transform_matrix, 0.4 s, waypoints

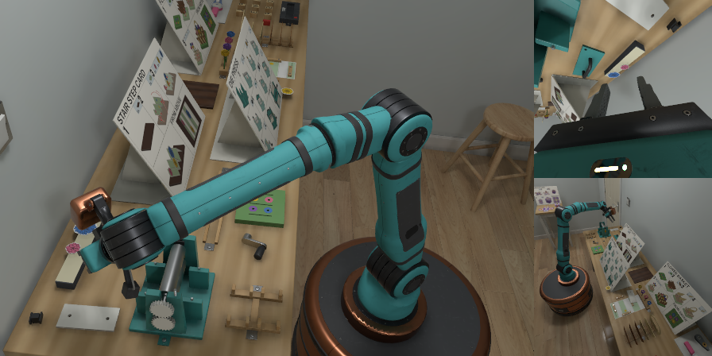R 850 33 961, 28 -59 -76, 90 43 0, 49. Camera 801 752 1783, -28 -69 -66, -95 30 9
matrix: -0.331 0.901 0.281 0.850 0.681 0.434 -0.590 0.033 -0.653 -0.004 -0.757 0.961; gripper: 0.049

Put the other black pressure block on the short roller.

matrix: 0.024 0.999 -0.025 0.960 0.745 -0.034 -0.666 0.052 -0.666 -0.003 -0.746 0.915
